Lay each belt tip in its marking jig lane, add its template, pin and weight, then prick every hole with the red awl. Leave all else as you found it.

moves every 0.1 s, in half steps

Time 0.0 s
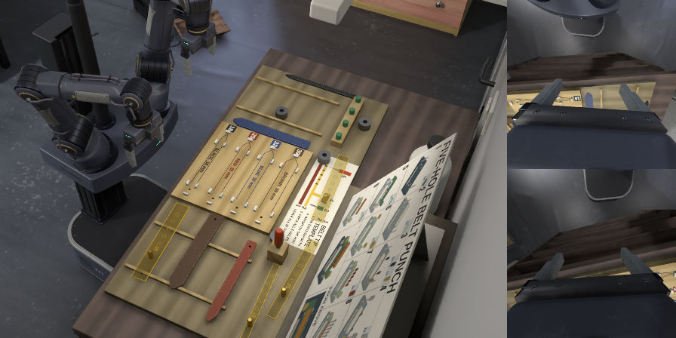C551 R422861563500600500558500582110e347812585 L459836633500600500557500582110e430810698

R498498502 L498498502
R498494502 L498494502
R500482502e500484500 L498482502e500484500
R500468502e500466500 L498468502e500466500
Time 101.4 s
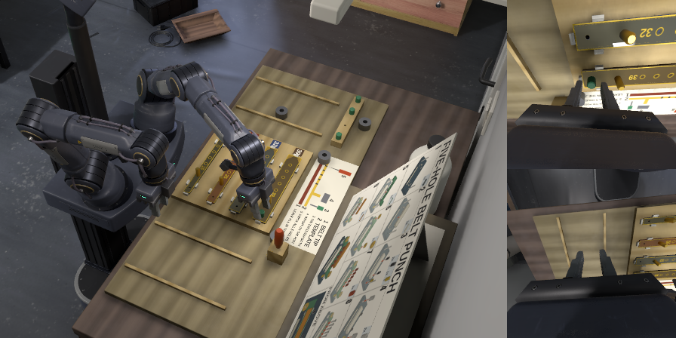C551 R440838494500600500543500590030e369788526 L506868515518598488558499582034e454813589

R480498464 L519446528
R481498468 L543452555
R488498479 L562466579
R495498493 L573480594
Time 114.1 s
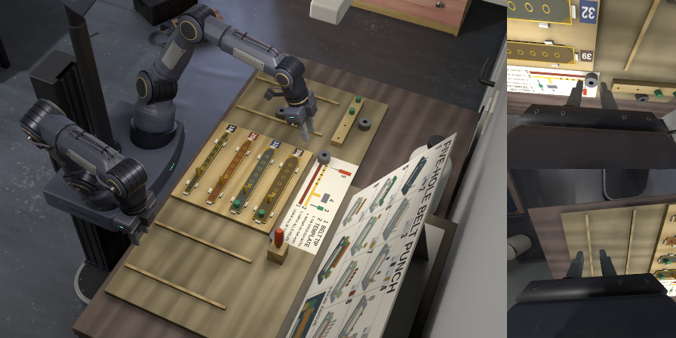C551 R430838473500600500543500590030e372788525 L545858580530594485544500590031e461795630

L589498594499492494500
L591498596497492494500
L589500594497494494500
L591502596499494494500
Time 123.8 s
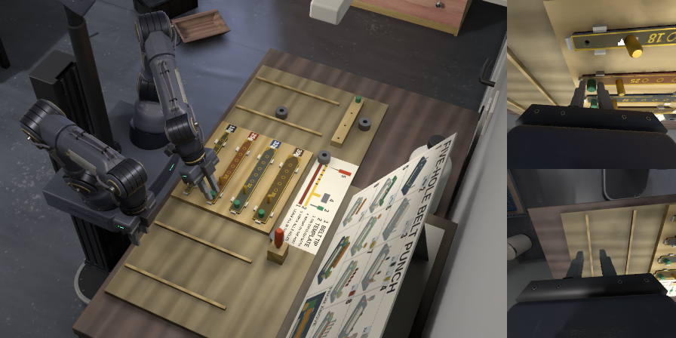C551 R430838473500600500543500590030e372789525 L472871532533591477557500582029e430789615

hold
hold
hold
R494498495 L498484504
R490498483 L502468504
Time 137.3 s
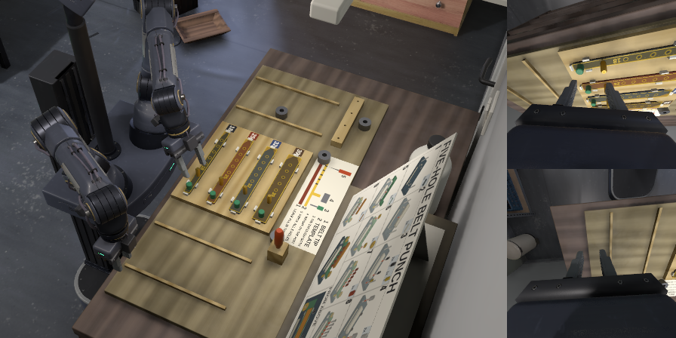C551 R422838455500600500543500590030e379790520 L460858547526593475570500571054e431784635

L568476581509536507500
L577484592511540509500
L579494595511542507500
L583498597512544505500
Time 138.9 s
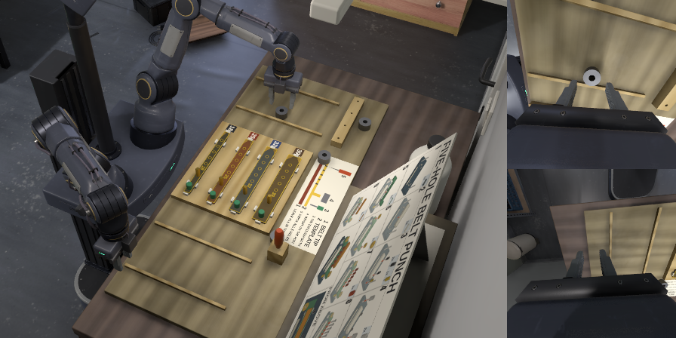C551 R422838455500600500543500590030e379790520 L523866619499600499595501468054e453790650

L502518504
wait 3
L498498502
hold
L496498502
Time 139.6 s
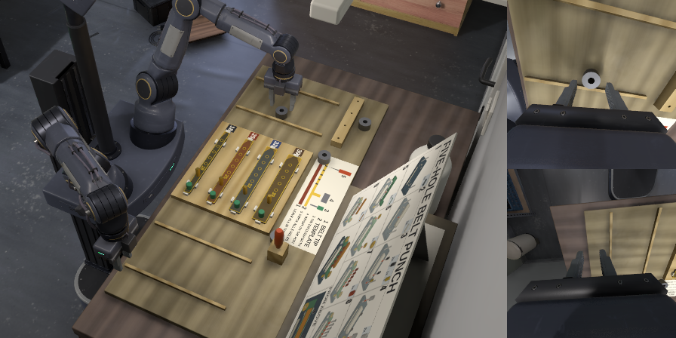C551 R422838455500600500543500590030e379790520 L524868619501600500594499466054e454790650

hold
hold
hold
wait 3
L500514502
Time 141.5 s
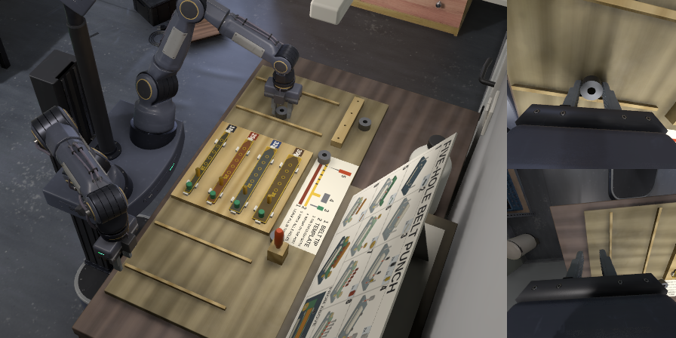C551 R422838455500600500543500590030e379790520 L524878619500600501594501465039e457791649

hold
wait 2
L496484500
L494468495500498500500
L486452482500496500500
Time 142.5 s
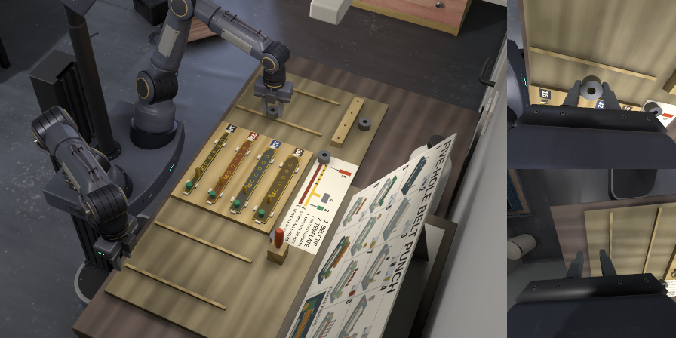C551 R422838455500600500543500590030e379790520 L514864604500600501596500472039e452789648

L430478394498490500500
L429488392498490500500e488496457
L431494392500490500500
L431496392500490500500
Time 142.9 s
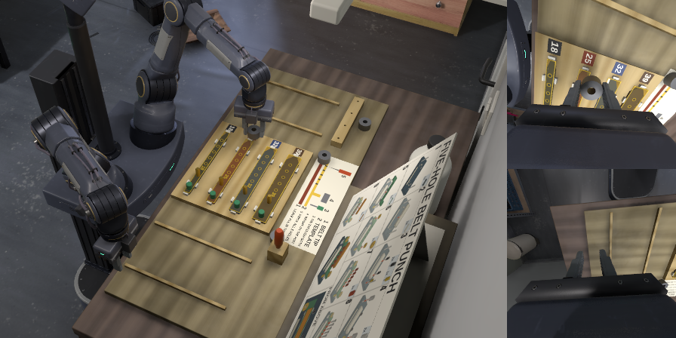C551 R422838455500600500543500590030e379790520 L499862580500600501598500479039e449788640

L430498394498490500500
L429498390498490500500
L430498394500490500500
L436498403500490502500
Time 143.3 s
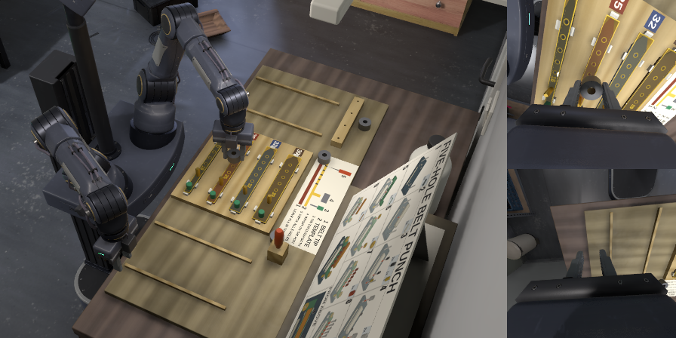C551 R422838455500600500543500590030e379790520 L484862556500600501599500487039e448790626

L441498413498492502500
L460498442498494500500
L475498465
L489498485
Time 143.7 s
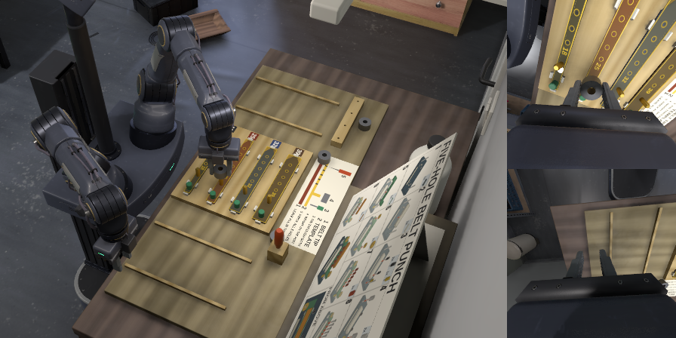C551 R422838455500600500543500590030e379790520 L477862544500600500600500490039e446792616

hold
L500498504
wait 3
L500498504
hold
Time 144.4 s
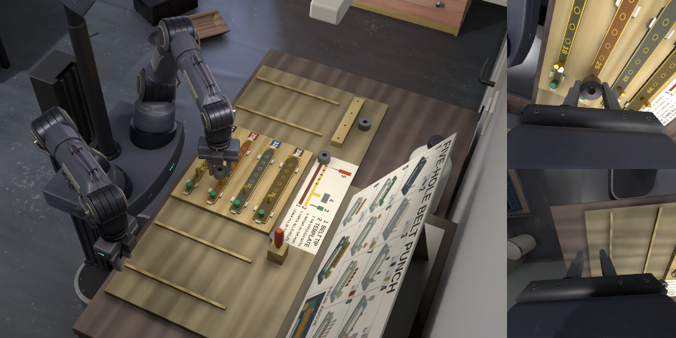C551 R422838455500600500543500590030e379790520 L477862544500600500600500490039e446792615

L499498506
hold
L500498504
hold
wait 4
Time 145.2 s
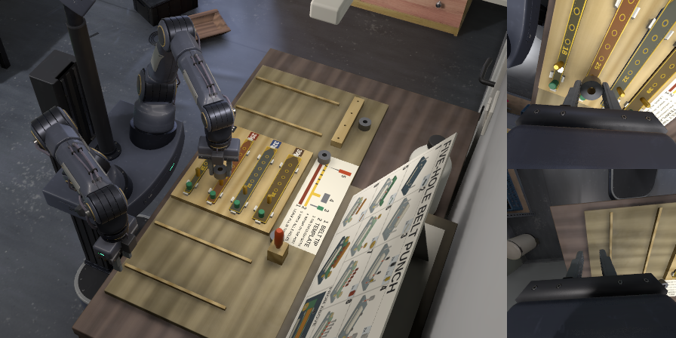C551 R422838455500600500543500590030e379790520 L477862544500600500600500490039e446792615

L500512502500498500500
L502528500
L502538502e497504490
L500536504
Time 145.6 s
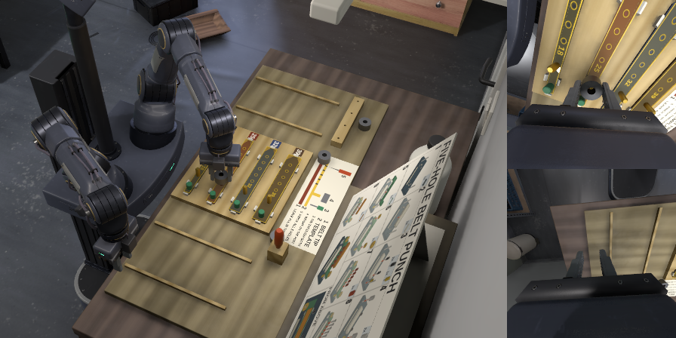C551 R422838455500600500543500590030e379790520 L477867544500600501600500491039e446793614

L498528504
L498520502498500500517
L500510502
L500502502
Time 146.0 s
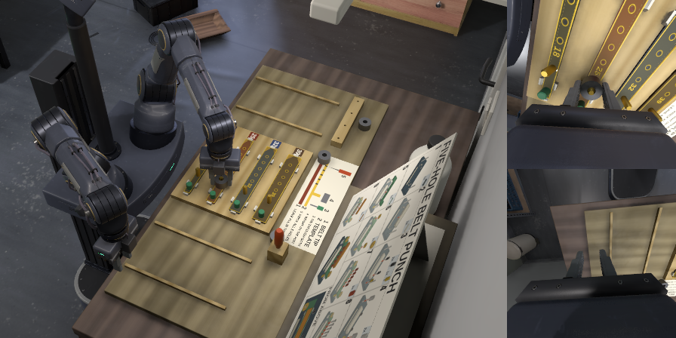C551 R422838455500600500543500590030e379790520 L477872544500600500600500491039e446793613

hold
hold
hold
hold
hold
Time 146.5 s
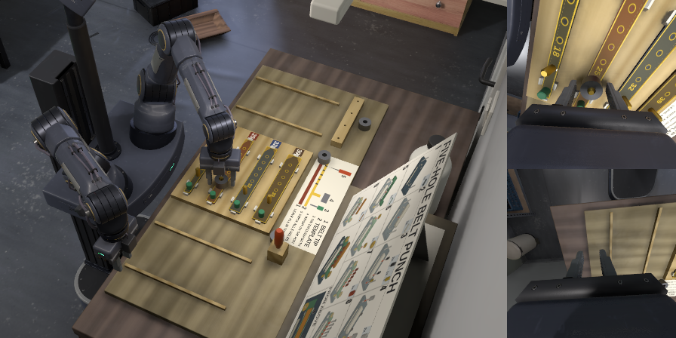C551 R422838455500600500543500590030e379790520 L477872543500600500600500491056e446793613

L498484504
L500468504500498500500
L507454507498496500500
L521452512498492500500
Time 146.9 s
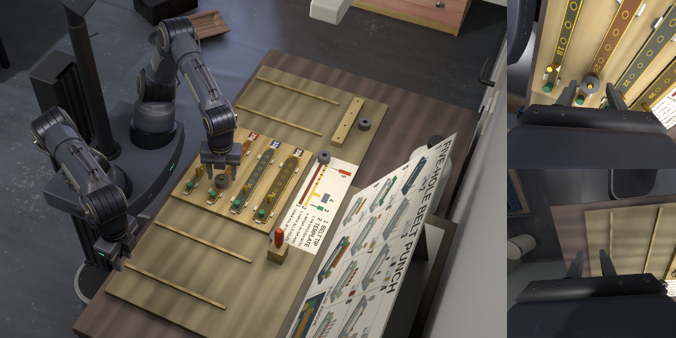C551 R421838455500600500543500590030e379790520 L478865544500600499600500493056e446793614

L552464521496482500500
L585480533494474499500
L606492541492470499500
L620494547490466499500
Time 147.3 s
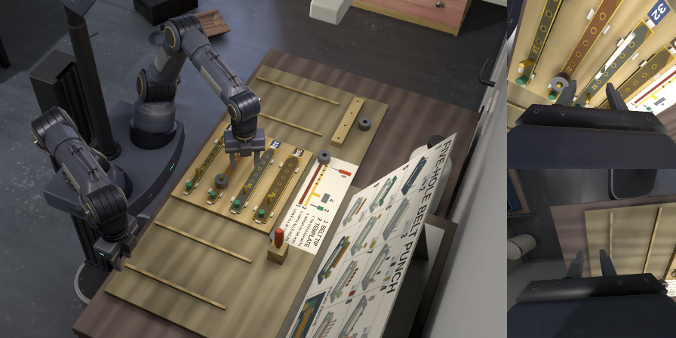C551 R422838455500600500543500590030e379790520 L498861551501600494599500513056e451793618

L624498547490466497500
L620498547490466497500
L620498547490466497500
L622498547490466495500
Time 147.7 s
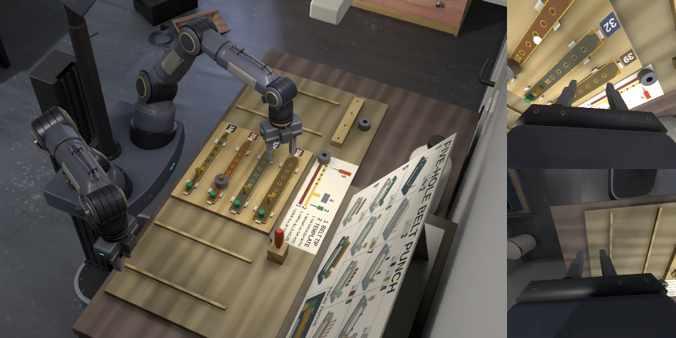C551 R422838455500600500543500590030e379790520 L521861559504599489594500535056e461797619

L624502547490466495500
L622506547490466495500
L608516543493468493500
L587524535495474493500
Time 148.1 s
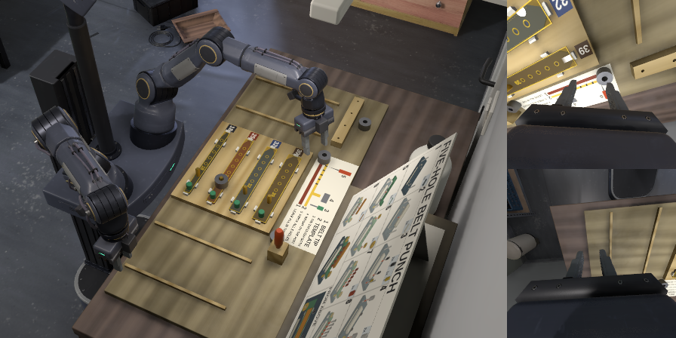C551 R422838455500600500543500590030e379790520 L549864570512598484581500559056e473806618

L552528521494482495500
L525528511496490498500
L508516505
hold
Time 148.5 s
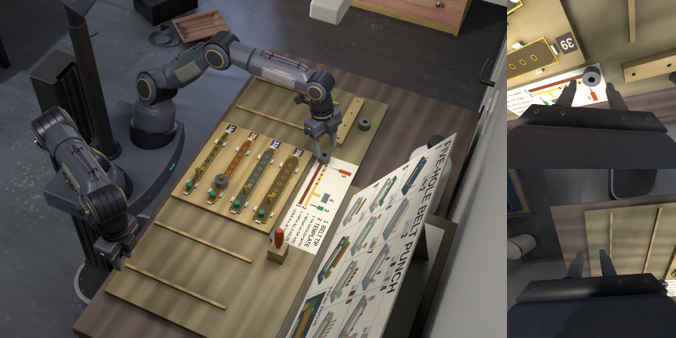C551 R422838455500600500543500590030e378790520 L555868572514598483577500564056e477810618

hold
hold
hold
hold
L496498502
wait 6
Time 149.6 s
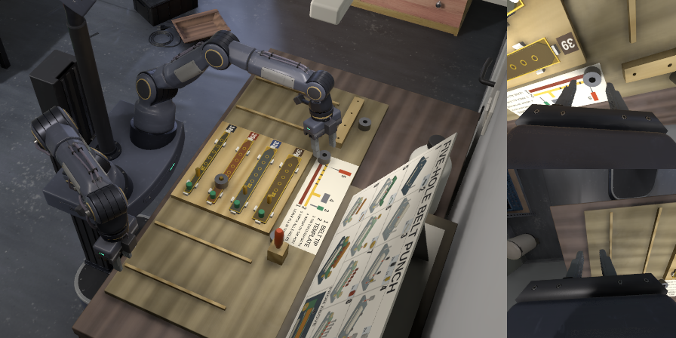C551 R422838455500600500543500590030e379790520 L554868571514598483577500564056e477810618

L500512502
L502526500
L502534502
L500534502
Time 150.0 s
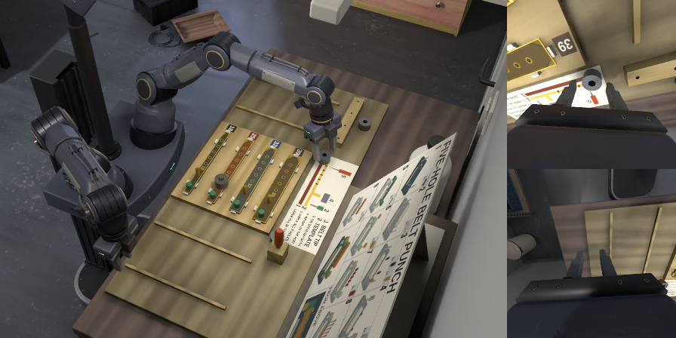C551 R422838455500600500543500590030e379790520 L555873571514598483577500564056e477810618

L500524502
L498514504
L498506504
hold
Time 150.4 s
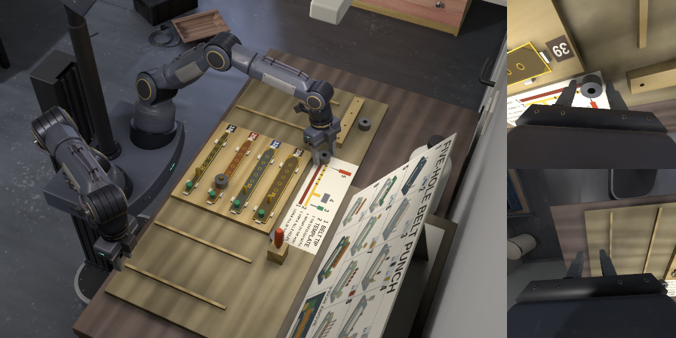C551 R422838455500600500543500590030e379790520 L555877571514598483577500564056e478811618

hold
L500498502500500500478
hold
hold
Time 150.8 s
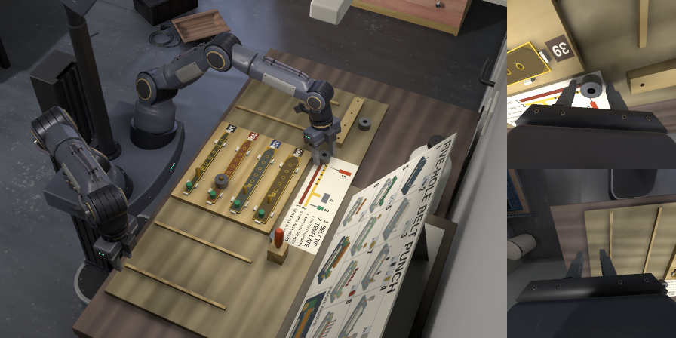C551 R422838455500600500543500590030e379790520 L555877571514598483577500564050e478811618

hold
hold
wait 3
L498486502
L496470500
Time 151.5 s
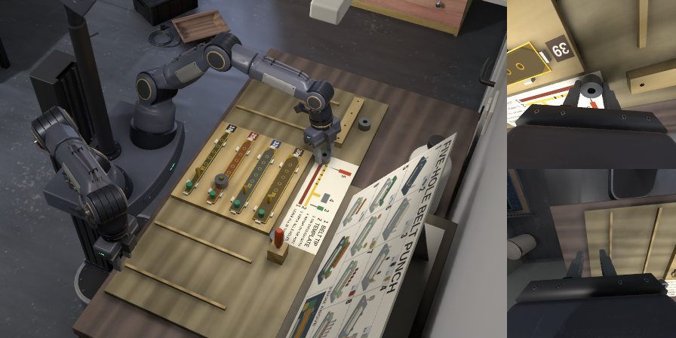C551 R422838455500600500543500590030e379790520 L555877571514598483577500564038e478811618

L489452493500504498500
L478446484500508498500
L465448468500508500500
L456456457500508500500e476490477
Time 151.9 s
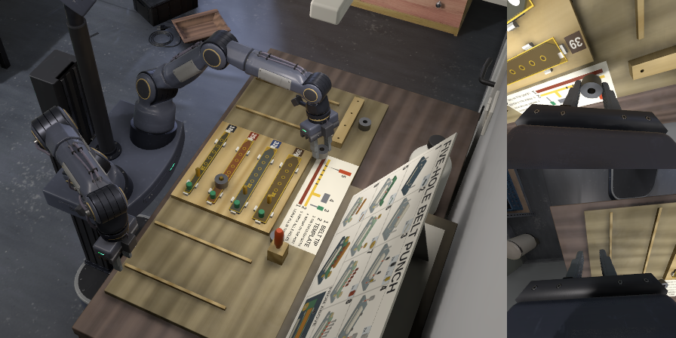C551 R422838455500600500543500590030e378790520 L551866567514598483579499561038e475809617

L443468444500510500500
L432476435500510500500
L421484424498512500500
L416490419498514500500
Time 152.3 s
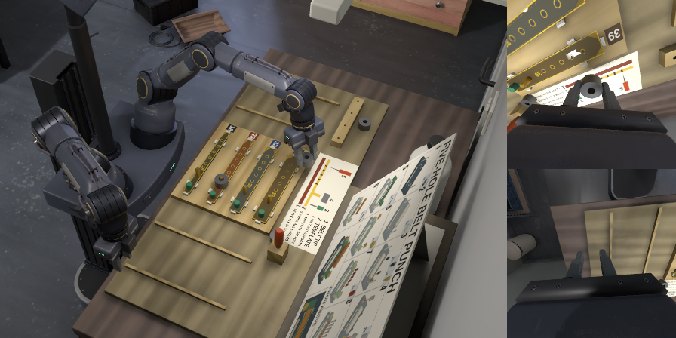C551 R422838455500600500543500590030e379790520 L537861553513598482584499555038e468805612

L410496414500514500500
L414498417500514500500
L420498419500512502500
L433498433500510502500
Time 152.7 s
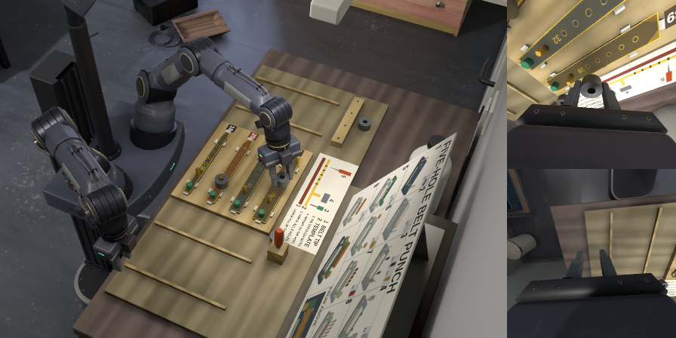C551 R421838455500600500543500590030e379790520 L519861534510598481589499546038e461805604

L452498455498508500500
L468498475
L487498493
L494498499
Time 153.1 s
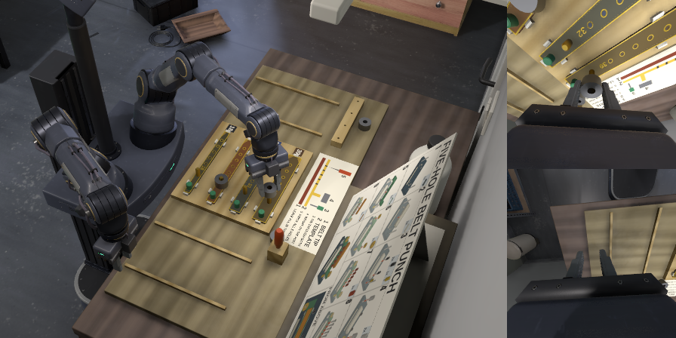C551 R422838455500600500543500590030e379790520 L512861527510597480590500543038e458805601

hold
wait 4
L502496504
hold
L500498504
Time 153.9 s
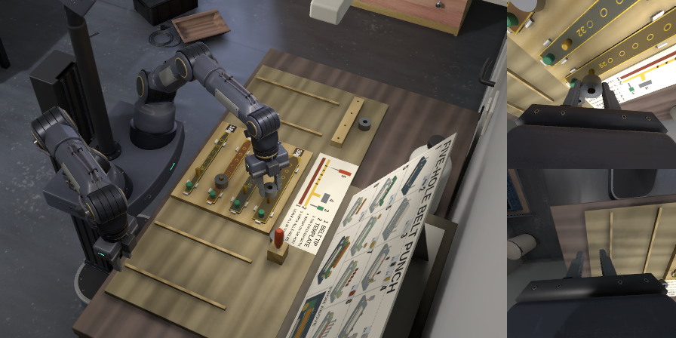C551 R422838455500600500543500590030e379790520 L512861527510597480590500543038e458805601

hold
hold
hold
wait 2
L498512504500502500500
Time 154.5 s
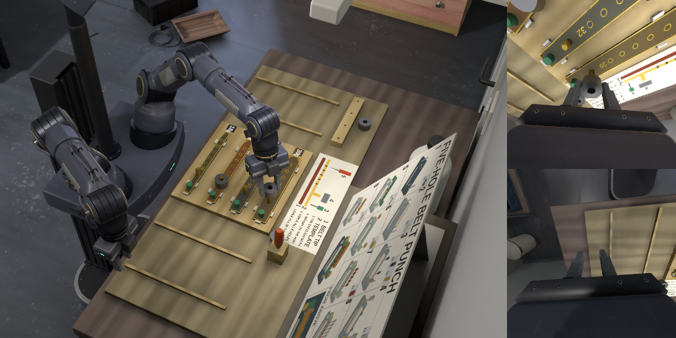C551 R422838455500600500543500590030e379790520 L512861527510597480590500543038e458805601

L498526504
L498536502
L498536502
L498530504
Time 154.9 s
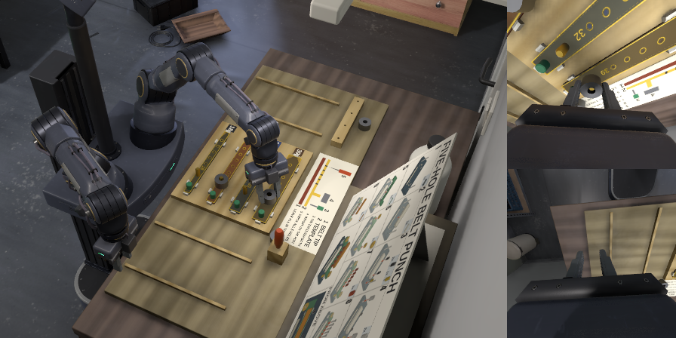C551 R422838455500600500543500590030e379790520 L512869526509598480591500542038e459806601

L500520504500500500518
L500510504
hold
hold
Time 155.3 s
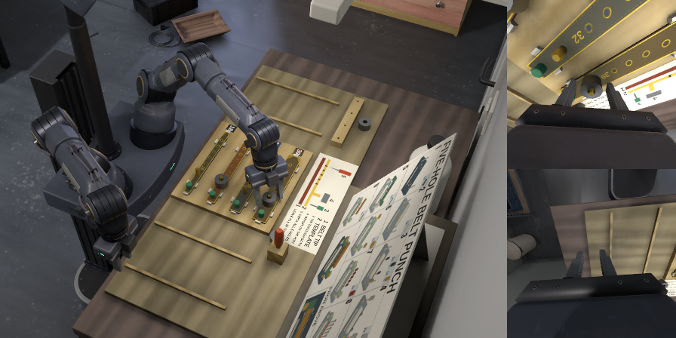C551 R422838455500600500543500590030e379790520 L512872527509598480591500542056e459806601

hold
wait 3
L500484502
L500470502500500500497
L498462498498502500500
